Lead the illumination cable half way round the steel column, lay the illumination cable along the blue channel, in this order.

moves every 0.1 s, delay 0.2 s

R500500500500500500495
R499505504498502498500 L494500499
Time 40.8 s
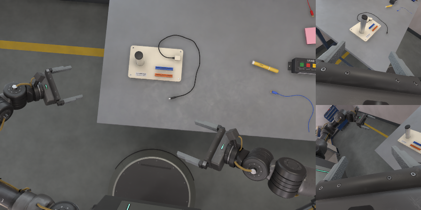C584 R521737249416544533549533581110e639720210 L422788301581551531539494408110e341752220

R498512510495504496488 L484500497
R495520516492507494500 L475500495
R494528520490511492493 L469500494
R494532521489513491500 L471500495
R494532521490513491493 L478500496
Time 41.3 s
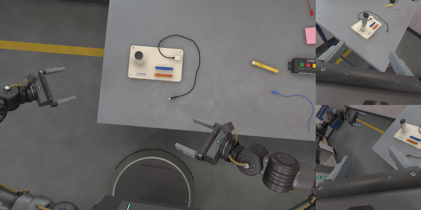C584 R520743254422552535557537573092e635718215 L414788299581551531539494408110e340750217

R495533520490513492500 L488500498
R496533519491514492492e471488526
R496533519492515492500
R496533518492516492493
R496534517492516492500
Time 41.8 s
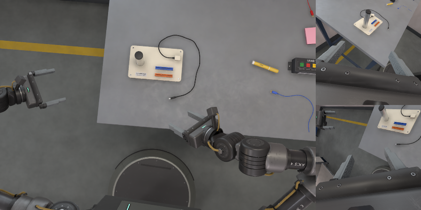C584 R517761265441570540578538549076e621713231 L406788298581551531539494408110e338746212

R496533517493516492493
R497533516494517492500 L500500500
R497533515495517492493
R497533514496517493500
R497533514496517493493e457499517
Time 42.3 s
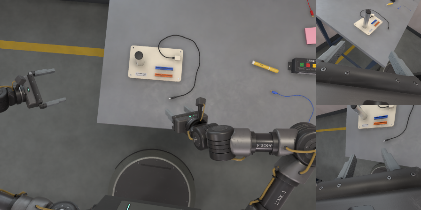C584 R515780274465583544594531518056e601711245 L406788298581551531539494408110e338746213

R498533513496518493500e455498515
R499532513497518493493e453495512
R499532512498518494500e454499510
R499532512499518494494e454505509
R500532511499518494500e455511508
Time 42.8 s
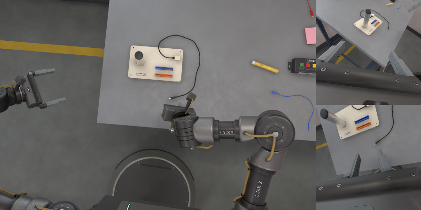C584 R514797282490589545597519484041e578711254 L406788298581551531539494408110e338746213

R500532511500518493500e452508505
R501532510500517493500e453511503
R501531509501517494500e459521503
R502531509501518494500e462527502
R503532508502518494500e465532501
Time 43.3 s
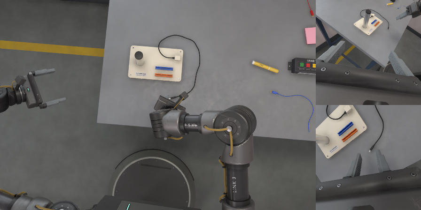C584 R514815288516589543588507453035e553716258 L406788298581551531539494408110e338746213

R504531507502517494500e466533499
R505529505502516494500e470532497
R504523503502513495500e478529497
R503517502502509496500e484522497
R503510501502506498500
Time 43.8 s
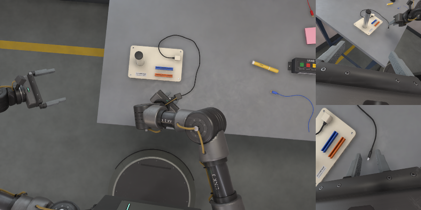C584 R516831292538585537569501428035e535732258 L406788298581551531539494408110e338747213

R502504500501502499500
R501500500
hold
hold
R501504501500501500500
R502509503
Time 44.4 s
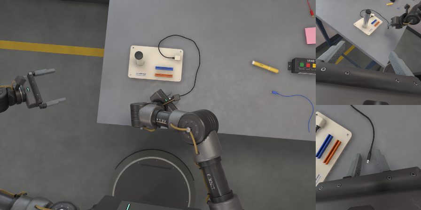C584 R517835293543583536564500423035e530738257 L406788298581551531539494408110e338746213

R502512503500501500500
R502511502500502500500
R501508501
hold
hold
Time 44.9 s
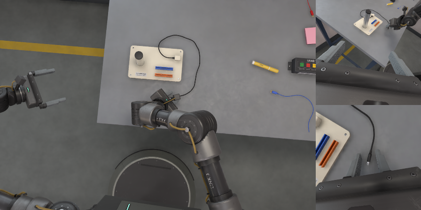C584 R518839294544583535562500422035e530742257 L406788298581551531539494408110e338746213

R500500499500500500465
hold
R500500500
hold
hold
hold
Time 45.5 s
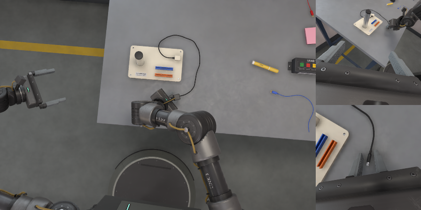C584 R518840294545583535562500421020e529743257 L406788298581551531539494408110e338746213

hold
hold
R500485501
R501468503
R503455507500498500500
R505448510500496500500e511456500
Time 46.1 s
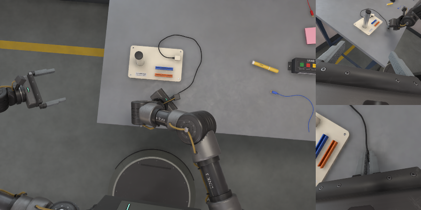C584 R517838294544583535562500421008e530742257 L406788298581551531539494408110e338746213

R507445513501494500500e511447496
R509445515501491500500e516447494
R510446518501488500500e522451493
R511448520501485500500e527457492
R511449524502483500500e530460490
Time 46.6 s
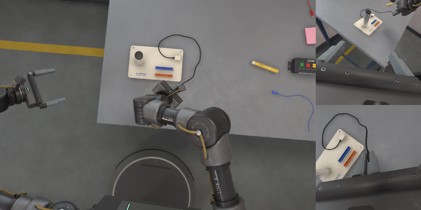C584 R520811300541582540569501428008e536717256 L406788298581550531539494408110e338746213

R510450525502481500500
R507451525502481500500
R505454525502481500500e533476490
R502454525502481500500e531480490
R500452526502480500500e527480488
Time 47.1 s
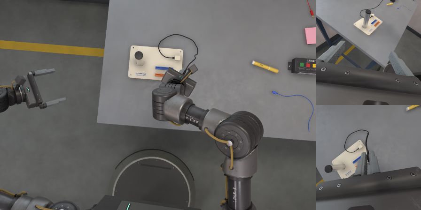C584 R525783312526581553588502453008e552696250 L406788298581551531539494408110e338746213

R498450525502480500500e522480487
R495448524502481501500e517482487
R492447523503482501500
R490449522502482501500
R487448522502481501500
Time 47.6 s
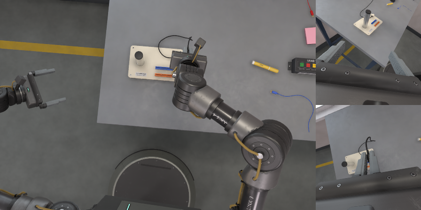C584 R525757326505579561599503488008e565686244 L406788298581551531539494408110e338746213

R482450521502481501500
R476454520503481501500
R469463517503481501500
R459477512503480502500
R451492506503481502500
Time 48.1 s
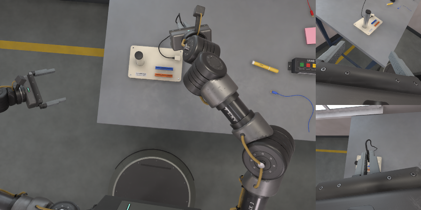C584 R516730337483577562597504522008e562681241 L407788298581551531539494408110e338746213

R446504499503481501500
R445510492503482501500
R444514487503482502500
R445515485503483502500
R447518483503484502500
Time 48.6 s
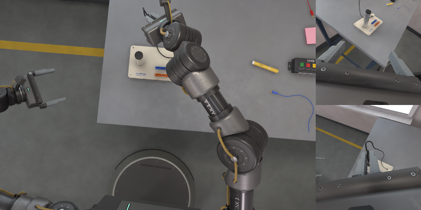C584 R490726339460574555583504555008e549686244 L406788298581551531539494408110e338746213

R448519481503485501500
R450523481503486501500
R452526480503486501500
R457532478503488501500
R464536476503489501500
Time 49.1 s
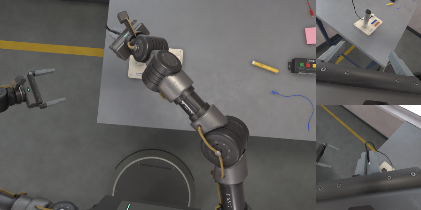C584 R461736330444570544563502577008e540693247 L406788298581551531539494408110e338746213

R472540472503491501500e499512506
R482541469503493500500
R497540466503495498500
R510539464504497496500
R523537465505499493500
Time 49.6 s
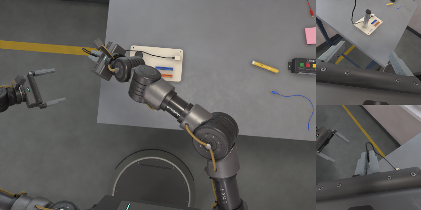C584 R443757316436567537548497588008e537701250 L406788298581551531539494408110e338746213

R532536468506501491500
R539534473506501489500e513487496
R545532478506501487500
R550528488505502485500
R553526496504502484500
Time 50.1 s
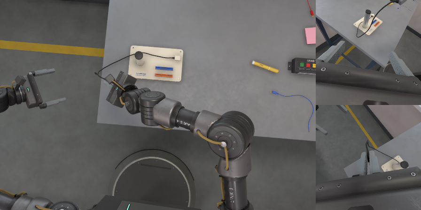C584 R455776299444571543545482587008e546698251 L406788298581551531539494408110e338746213

R555524505503501486500
R554522511502500488500
R554520515501499490500
R552519517501499493500e541519508
R552520518501498496500e553530510
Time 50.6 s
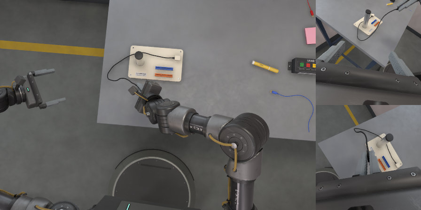C584 R483790298465579550540465585008e555695250 L406788298581550531539494408110e338746213

R551520518501498498500e554531506
R552520518501498499500e553531501
R551520517501498499500e550530497
R549520517501497499500e548532494
R548520517501497499500e543531492
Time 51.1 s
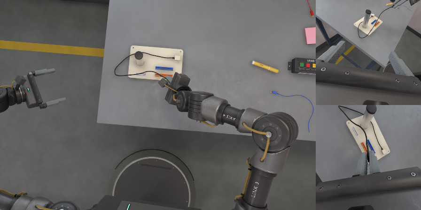C584 R511801307469581550534460585008e580709253 L406788298581551531539494408110e338746213

R542518516501498499500
R532515512501498499500
R517508506
R505502502
hold
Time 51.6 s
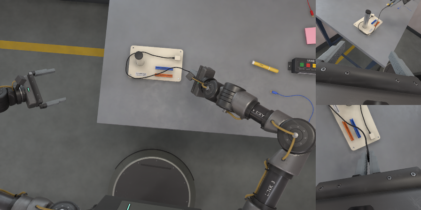C584 R535811315468581550529459586008e600722249 L407788298581551531539494408110e338746213

hold
hold
hold
R511506505500498500500e511512496
R523514509501497500500e518523494
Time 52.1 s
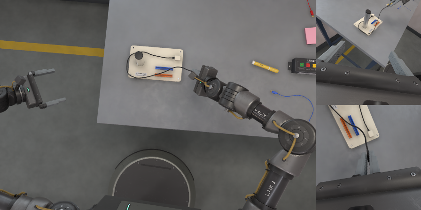C584 R536812316468581550529458586008e601722249 L406788298581551531539494408110e338746213

R534523512501495500500
R541526514501493500500
R546523511501492500500e522525488
R549516506501491500500e526520484
R552508499501490500500
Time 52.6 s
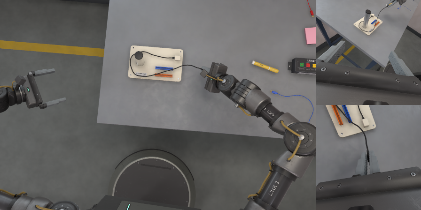C584 R549820321465580548522457588008e608732246 L406788298581551531539494408110e338746213

R552502495501490500500
R545499494501491501500
R536500494501493501500
R521511495500496500500
R508522497
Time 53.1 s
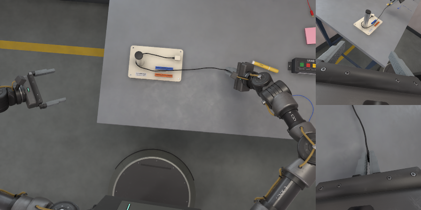C584 R576824320456579542506456589008e620738237 L406788298581551531539494408110e338746213

R505526499
R504525499
R503521499
R503515499
R503508500
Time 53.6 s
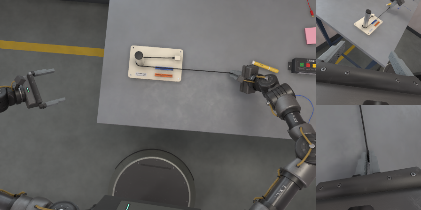C584 R581834319454579540503456590008e620745236 L406788298581551531539494408110e338746212

hold
R499501500
R495500500
R496500501
hold
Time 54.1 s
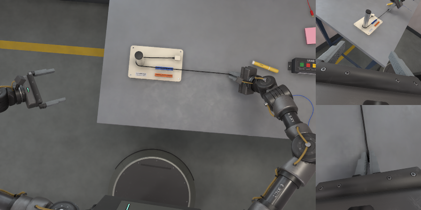C584 R580838319454579541503456590008e619747237 L406788298581551531539494408110e338746213

hold
hold
hold
R499500499500500500510
hold
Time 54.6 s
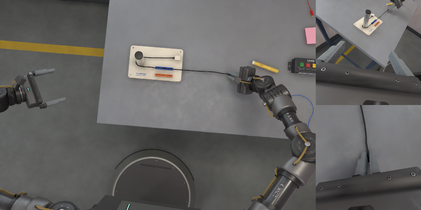C584 R579838319455579541503456590008e619747237 L406788298581551531539494408110e338746213

R500499500
hold
R501498500
R503491496
R506482492500500500520
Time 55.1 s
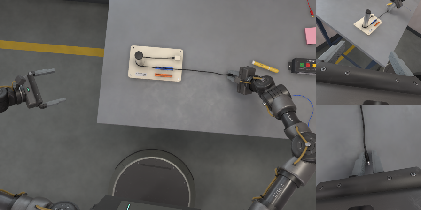C584 R579838319455579541503456590018e619747237 L406788298581551531539494408110e338746213

R511472485
R514465479500500500540
R515461473500499500540
R515461470500499500540
R515463468500500500531
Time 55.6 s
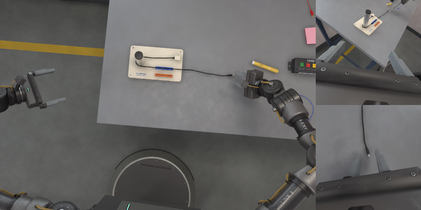C584 R584825312455579541503455589041e626738231 L406788298581551531539494408110e338746213

R514466468
R511472473e518488469
R508480480e513499477
R504490490
hold
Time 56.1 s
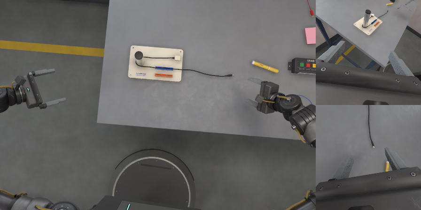C584 R591807296455579542503455589080e639727212 L406788298581550531539494408110e338746213

hold
hold
hold
hold
hold
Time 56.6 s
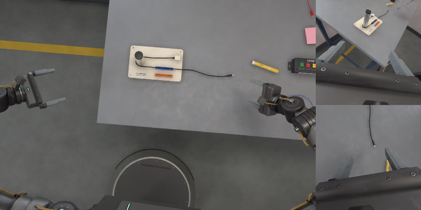C584 R592806295455579541503455589080e641728209 L406788298581551531539494408110e338746213

hold
hold
hold
hold
hold
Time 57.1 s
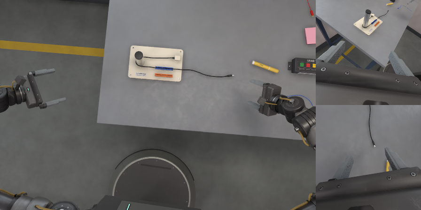C584 R592806295455579541503455589080e641728209 L406788298581551531539494408110e338746213

hold
hold
hold
hold
hold
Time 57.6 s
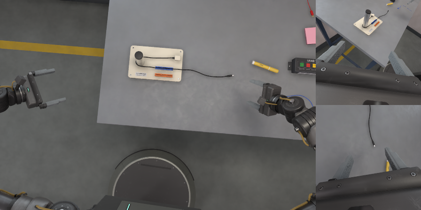C584 R592806295455579541503455589080e641728209 L406788298581551531539494408110e338746213

hold
R488503503498500501460
R474507508497500501460
R462510513495500502460
R453511515494500502460
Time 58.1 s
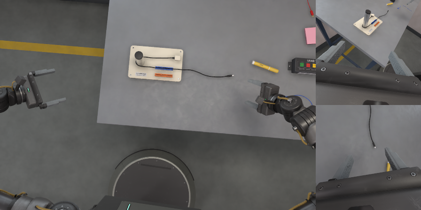C584 R588807295454580540503457590079e640728211 L407788298581551531539494408110e338746213

R449511515494500502463
R450512515494500502500
R450511515494500503500e468505535
R450511516494501502500
R450511516494501502500
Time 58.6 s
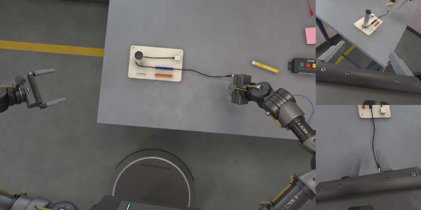C584 R563813304451582531505467594039e627731229 L406788298581551531539494408110e338746213

R449511516494500502500
R449512515494500502500
R450512515494501502500
R451512515494501502500
R451513515494500501500
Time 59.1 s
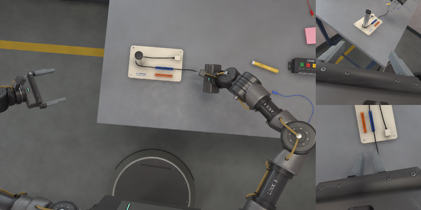C584 R535819313448583521506479598022e606735247 L406788298581551531539494408110e338746213

R451514516495500501500
R450514515494501501500
R451515515494501501500
R455517514495500501500
R462518512495500501500
